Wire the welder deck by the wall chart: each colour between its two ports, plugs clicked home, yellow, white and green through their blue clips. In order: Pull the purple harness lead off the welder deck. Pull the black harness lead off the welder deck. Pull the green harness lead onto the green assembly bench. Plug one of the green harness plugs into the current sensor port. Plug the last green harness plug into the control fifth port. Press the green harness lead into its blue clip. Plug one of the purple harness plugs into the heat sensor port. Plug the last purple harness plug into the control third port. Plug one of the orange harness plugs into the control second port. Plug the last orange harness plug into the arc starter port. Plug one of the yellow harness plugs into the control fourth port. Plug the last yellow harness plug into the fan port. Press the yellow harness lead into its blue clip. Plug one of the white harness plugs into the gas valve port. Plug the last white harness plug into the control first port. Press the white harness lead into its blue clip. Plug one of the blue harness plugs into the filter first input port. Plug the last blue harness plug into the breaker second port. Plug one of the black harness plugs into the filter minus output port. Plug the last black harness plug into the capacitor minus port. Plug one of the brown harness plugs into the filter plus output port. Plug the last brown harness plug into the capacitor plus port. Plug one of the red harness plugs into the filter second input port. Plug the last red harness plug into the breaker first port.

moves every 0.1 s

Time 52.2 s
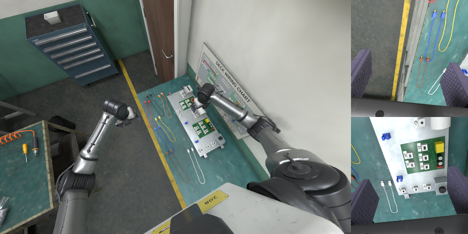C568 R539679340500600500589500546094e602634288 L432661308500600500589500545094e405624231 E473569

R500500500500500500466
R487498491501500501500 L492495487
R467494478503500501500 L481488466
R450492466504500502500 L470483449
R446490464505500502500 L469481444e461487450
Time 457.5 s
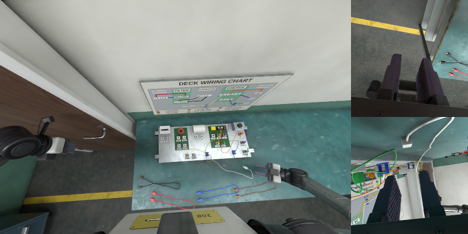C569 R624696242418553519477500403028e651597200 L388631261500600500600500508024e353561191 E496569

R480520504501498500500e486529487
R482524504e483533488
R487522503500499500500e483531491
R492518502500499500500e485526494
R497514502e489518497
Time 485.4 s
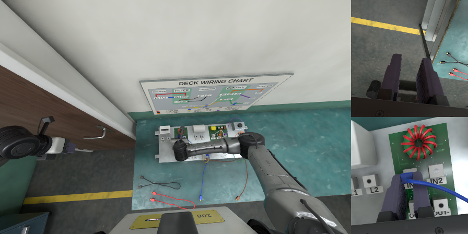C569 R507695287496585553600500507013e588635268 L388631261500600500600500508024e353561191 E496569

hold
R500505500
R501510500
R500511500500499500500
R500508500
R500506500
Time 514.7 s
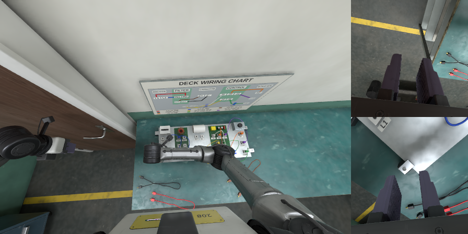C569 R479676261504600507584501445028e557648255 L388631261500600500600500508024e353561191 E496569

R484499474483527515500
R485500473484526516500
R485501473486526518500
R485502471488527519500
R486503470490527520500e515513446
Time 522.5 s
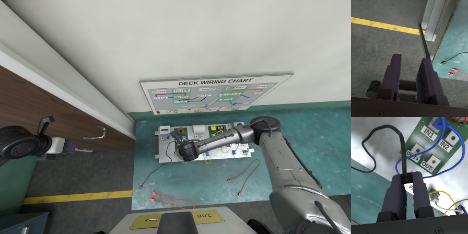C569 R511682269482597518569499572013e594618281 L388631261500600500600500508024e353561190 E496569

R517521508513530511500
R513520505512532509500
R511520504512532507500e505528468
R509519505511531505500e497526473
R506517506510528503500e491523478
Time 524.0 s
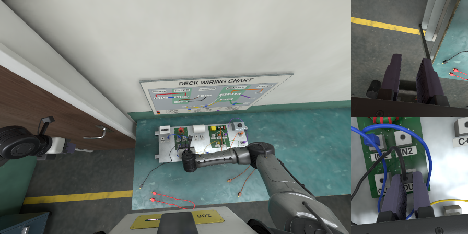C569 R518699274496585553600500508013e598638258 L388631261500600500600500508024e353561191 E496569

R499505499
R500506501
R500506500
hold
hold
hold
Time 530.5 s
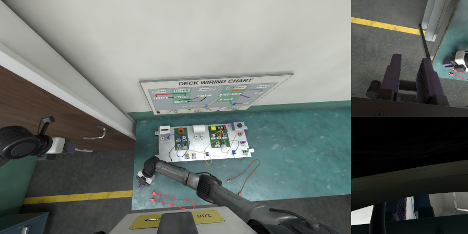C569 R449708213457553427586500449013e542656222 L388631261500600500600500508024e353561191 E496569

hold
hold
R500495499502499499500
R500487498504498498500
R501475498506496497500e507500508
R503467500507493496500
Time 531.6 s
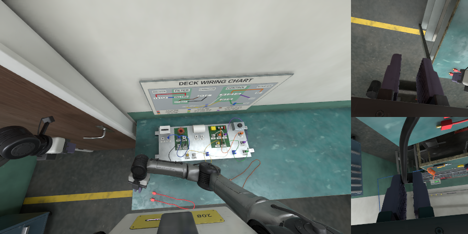C569 R454681215487573433598501482013e541653237 L388631261500600500600500508024e353561191 E496569

R526461517512468499500e491476555
R532468520511466500500e496467566
R536475521510465501500e499459568
R539481522509465502500e503454565
R541485523508466503500e505448562
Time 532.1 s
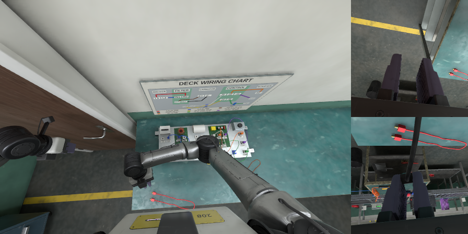C569 R470665225520585452592501540013e539635268 L388631261500600500600500508024e353561191 E496569

R543489526508466504500e510446556
R546492529507466505500e518455543
R550496532507469507500e532467532
R552500535508473509500
R552504538508479510500
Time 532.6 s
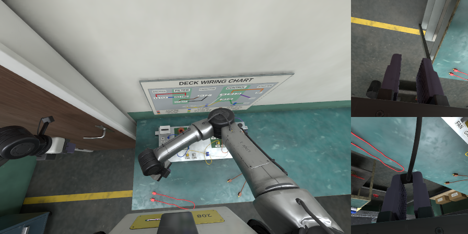C569 R494662241529594480556500583013e552615289 L388630261500600500600500508024e353561190 E496569

R550507539507484511500
R547511539507491512500
R545514539507496513500e577489493
R544518539507500513500
R543519539507504514500
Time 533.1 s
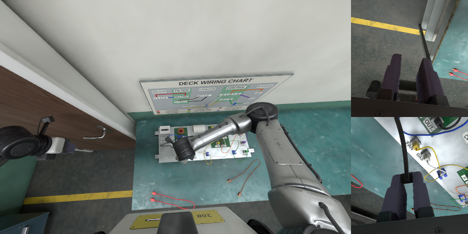C569 R516667259512599494543500590013e589607290 L388631261500600500600500508024e353561190 E496569

R542521539508508514500
R541522536509512514500
R538525532511517515500
R536527529512522515500
R530526521513526514500
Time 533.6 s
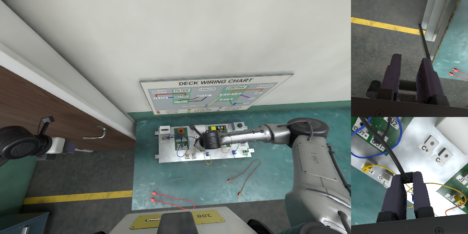C569 R538680280484598513564500577013e621605273 L388631261500600500600500508024e353561191 E496569

R523525513513530512500e523517463
R516523507513532509500e511523468
R512521506512533507500e503527472
R509519509511532505500e496527478
R506517512510529504500e491525485
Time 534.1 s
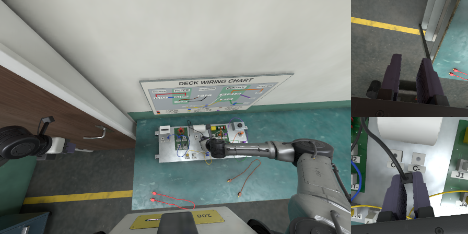C569 R547691285484590541593499538013e627616257 L388631261500600500600500508024e353561191 E496569

R503512514508523502500
R501507513505516501500
R500503508503509501500
hold
R500500500500501500500
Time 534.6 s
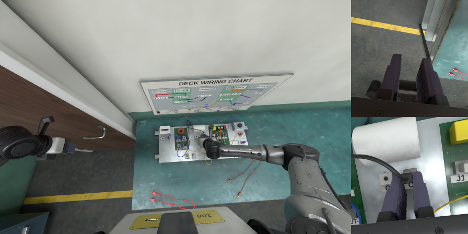C569 R548695290496585553600500508013e624622254 L388631261500600500600500508024e353561191 E496569

hold
hold
R499501500
R499505500
R500509500
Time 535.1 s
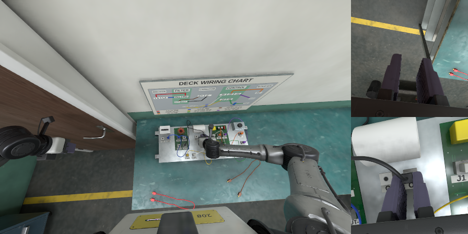C569 R548696290496585553600500508013e623622254 L388631261500600500600500508024e353561191 E496569

R500510499
R500508499
R499507500
R500506500
R500505500
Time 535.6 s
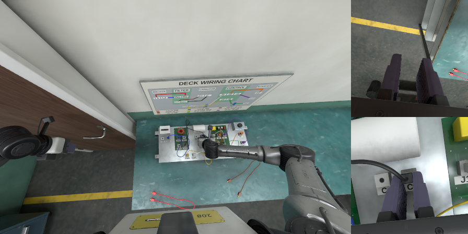C569 R548700290496585553600500507013e622624254 L388631261500600500600500508024e353561191 E496569

R499506500
hold
hold
hold
R499508500
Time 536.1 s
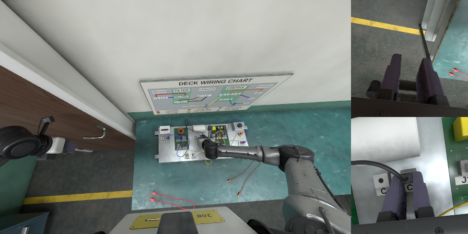C569 R548701290496584553600500507013e622625253 L388631261500600500600500508024e353561191 E496569

R499511500
R499511500
hold
R499503500
R499499500
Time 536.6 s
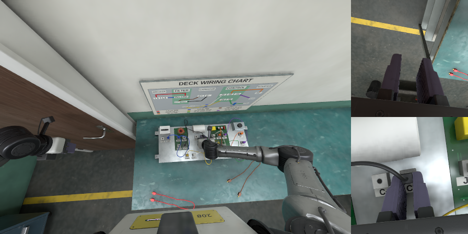C569 R548702290496585553600500507013e621625253 L388631261500600500600500508024e353561191 E496569

R499498500
hold
hold
R499498499500499500515
Re501497503
hold
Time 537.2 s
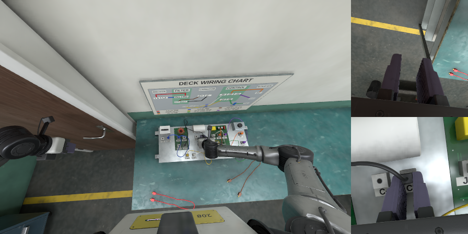C569 R548702290496585552600499508014e621625254 L388631261500600500600500508024e353561191 E496569

hold
R501501500
hold
R501499500
R501493496
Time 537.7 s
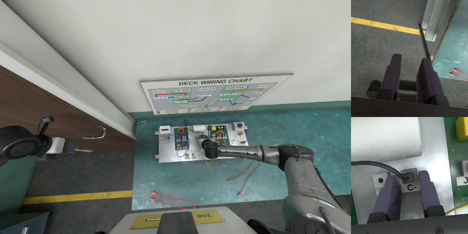C569 R548701290496585553600500508028e622624254 L388631261500600500600500508024e353561191 E496569

R501486491500501500500
R502477486498502500500
R503469482496504500500
R507462480491507500500e514483501
R510459477486511500500e515480503
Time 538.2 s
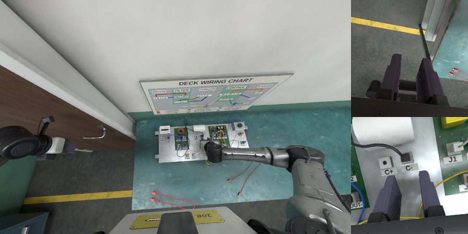C569 R550688282499588547600500502028e627620253 L388631261500600500600500508024e353561191 E496569

R517465473480515502500e517478499
R523475467475519503500
R527485465472521505500
R528491465472522507500
R530497465473523509500
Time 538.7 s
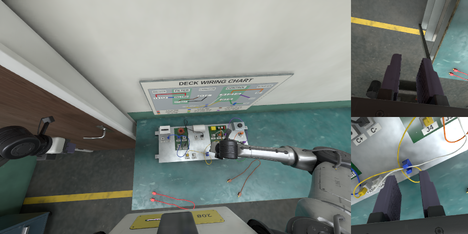C569 R562676267501600506595501470028e638608248 L388631261500600500600500508024e353561191 E496569

R532499464473522511500
R534501463474522514500
R537502463476522516500
R540503461477522517500
R542504461479522519500
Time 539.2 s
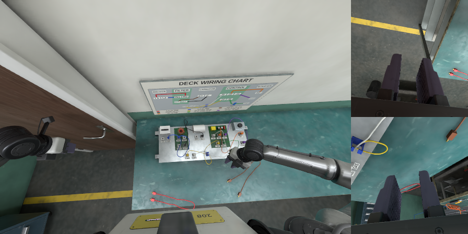C569 R580676247472590467577500436028e652588231 L388631261500600500600500508024e353561191 E496569

R540508463482520519500
R538512466484519518500
R529521469486518519500
R520532472488518519500
R508536479492515516500
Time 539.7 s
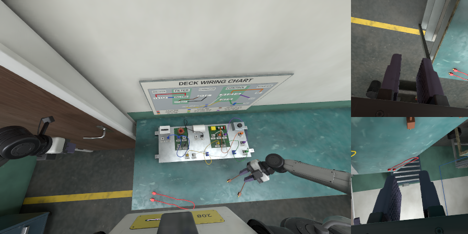C569 R597685231433563461550500414028e655583223 L388631261500600500600500508024e353561191 E496569

R499533488495510511500
R496521495497505507500
R497509499499502503500
hold
hold
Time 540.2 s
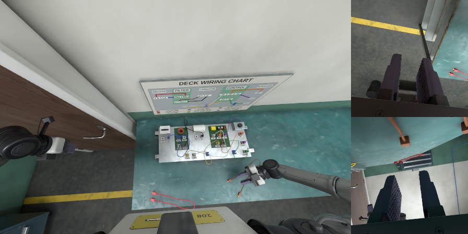C569 R597695227423553465541500409028e652594223 L388631261500600500600500508024e353561191 E496569

R499501500
R493505497500501500500
R486511494500503500500
R481518492500504500500e494517503
R480523492500504499500
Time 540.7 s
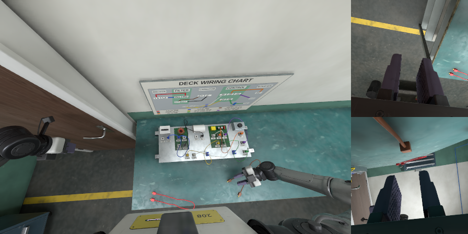C569 R593698226422553467539500408028e650598224 L388631261500600500600500508024e353561191 E496569

R485523494500503499500
R490520495500502500500
R496515498
R499510500500501500500
R500505501
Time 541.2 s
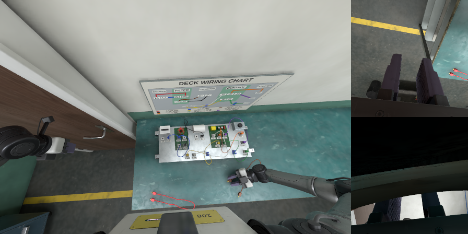C569 R588708223420553470535500406028e647606224 L388630261500600500600500508024e353561191 E496569

R500503500
hold
hold
R500503500500500499472
hold
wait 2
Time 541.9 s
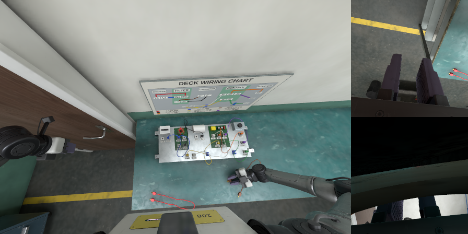C569 R587708224421553470535500406016e647606224 L388631261500600500600500508024e353561190 E496569

hold
hold
hold
hold
hold
hold
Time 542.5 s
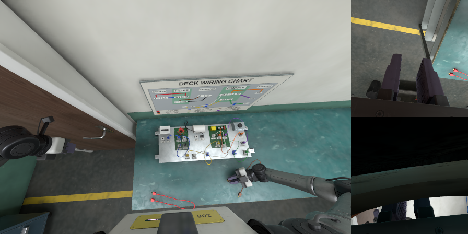C569 R587708224420553471535500406013e647606224 L388631261500600500600500508024e353561190 E496569

R500495495500497499500
R498486494500494499500
R494474497500491499500
R490466498500488499500
R486460496501486498500
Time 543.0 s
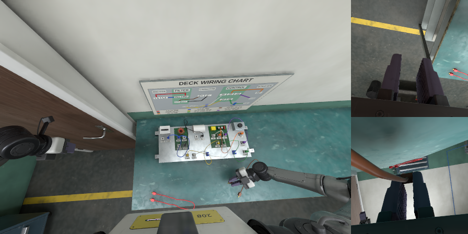C569 R585699222425554461546500411013e650599226 L388630261500600500600500508024e353561190 E496569

R481457494502484497500
R476455494503484496500
R469456494503484495500
R459462496504487494500
R450469500506490493500
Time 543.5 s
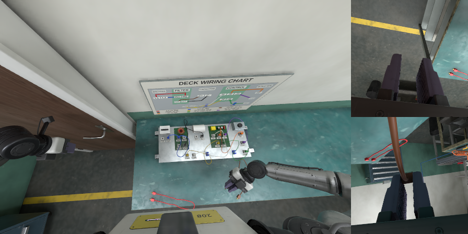C569 R568675219445564446569500428013e652589228 L388631261500600500600500508024e353561191 E496569

R443476504507494493500
R440483508508497493500
R439490513508499492500
R439495519510500490500
R441498525512500488500
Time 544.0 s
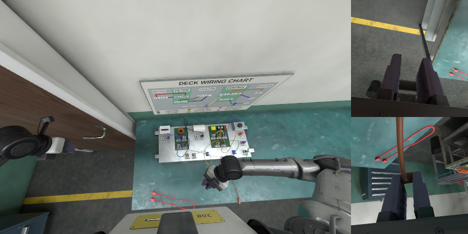C569 R540669224457577453573500432013e639610243 L388630261500600500600500508024e353561191 E496569

R444498531514501486500
R452499539517501484500
R461501544519500483500e434525546
R468505548520498482500e435513545
R471511549521495480500e435507541
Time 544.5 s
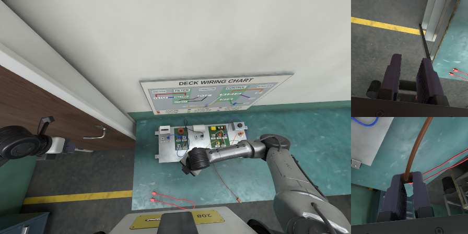C569 R515670246485597484574500433013e606628265 L388631261500600500600500508024e353561191 E496569

R472517546522490480500e435503536
R474521540523485481500e438499530
R478524532524480484500e446496523
R481525525523477487500e454495517
R485527521522474490500e464494513
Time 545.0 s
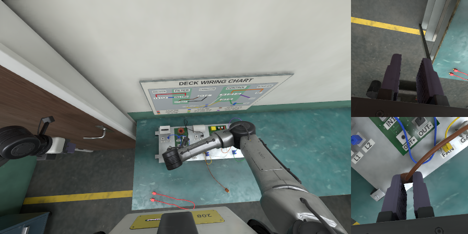C569 R503681264511596526591500459013e576628279 L388631261500600500600500508024e353561191 E496569

R488528519520472492500e473493510
R493528517517472495500e483493508
R495526516513474498500e491493506
R498521513509478499500e498494505
R500514508506484500500e500495504
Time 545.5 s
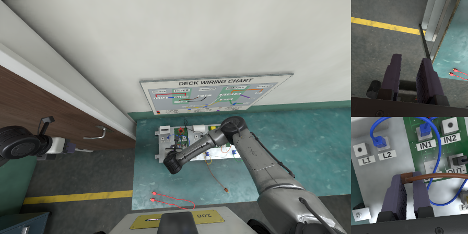C569 R499694272499586552600500503013e567625283 L388631261500600500600500508024e353561191 E496569

R501508504e501497502
R500502501500497500500e501499501
R500500500
R500500500500500500500
hold
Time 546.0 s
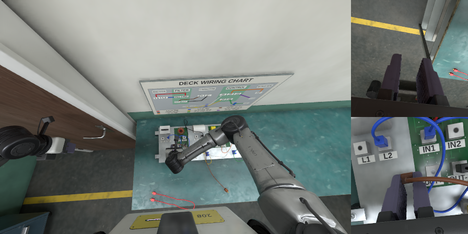C569 R499695273496585553600500508013e568624283 L388631261500600500600500508024e353561191 E496569

hold
R500500499
hold
hold
hold
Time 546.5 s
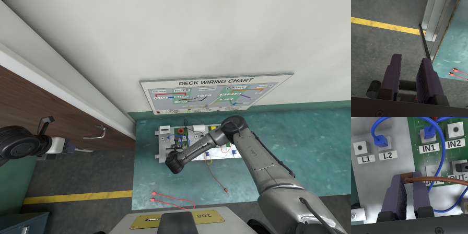C569 R499695273496585553600500508013e568624283 L388631261500600500600500508024e353561191 E496569

hold
hold
hold
hold
hold
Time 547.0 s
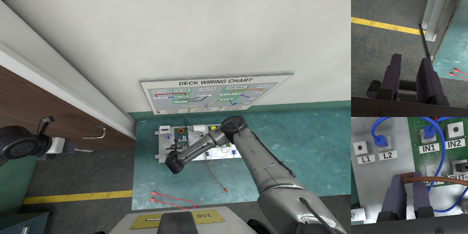C569 R499695273496585553600500508013e568624283 L388631261500600500600500508024e353561191 E496569

hold
hold
hold
hold
hold
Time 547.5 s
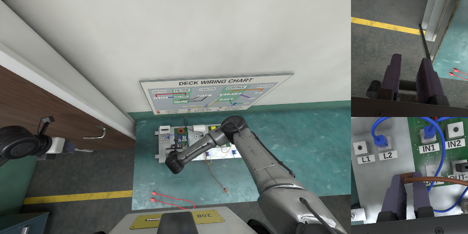C569 R499695273496585553600500508013e568624283 L388631261500600500600500508024e353561191 E496569

hold
hold
hold
hold
hold
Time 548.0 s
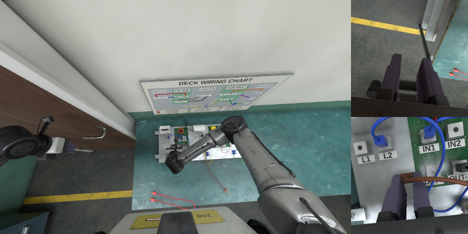C569 R499695273496585553600500508013e568624283 L388631261500600500600500508024e353561191 E496569

hold
hold
hold
hold
hold
R502501501
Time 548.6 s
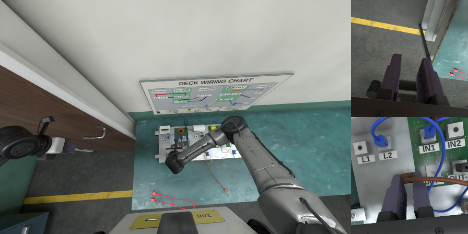C569 R499695273496585553600500508013e568624283 L388631261500600500600500508024e353561191 E496569

R504502501
R503505500
R501508499
R499509500
R501507500
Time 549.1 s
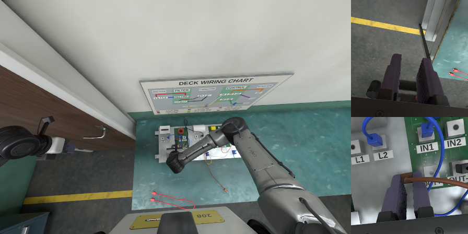C569 R500698273496585553600500508013e569625282 L388631261500600500600500508024e353561191 E496569

R509504501
R516501501e512496502
R513500501
R506500500
R508500500
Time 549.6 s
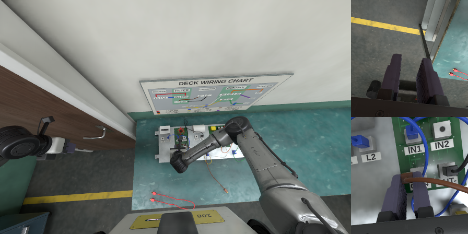C569 R505699273496585553600500508013e572624283 L388631261500600500600500508024e353561191 E496569

R514500501
R513500502
hold
R499500500
R498499500
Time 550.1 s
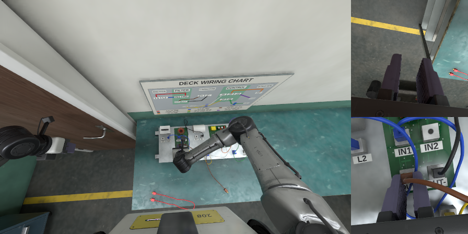C569 R509699273496585553600500508013e576624283 L388631261500600500600500508024e353561191 E496569

R498499500
hold
R499501500
hold
R500503500
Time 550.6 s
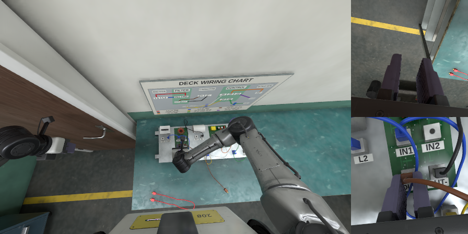C569 R508699273496585553600500508013e576624282 L388631261500600500600500508024e353561191 E496569

R500504500
R500505500e497500500
R500506500
hold
hold
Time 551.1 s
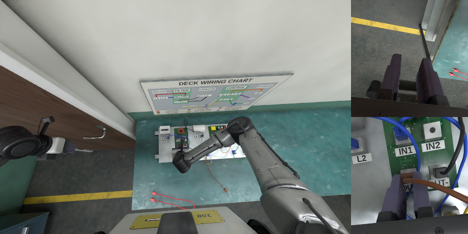C569 R508700273496584553600500508013e575624282 L388631261500600500600500508024e353561191 E496569

hold
R500508500
R500512500
R500512500
hold
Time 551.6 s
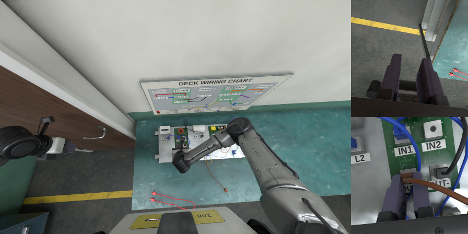C569 R508702273496584554600500508013e574625282 L388631261500600500600500508024e353561191 E496569

R500504500
R500500500
R500499500
hold
hold
R500499500500500500515
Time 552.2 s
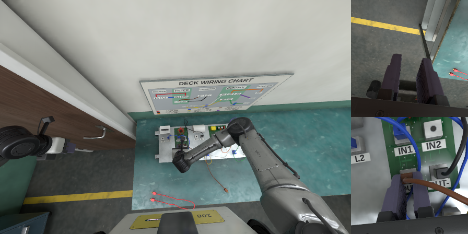C569 R508701273496585553600500508013e575625282 L388631261500600500600500508024e353561191 E496569

hold
hold
hold
hold
hold
R500499499
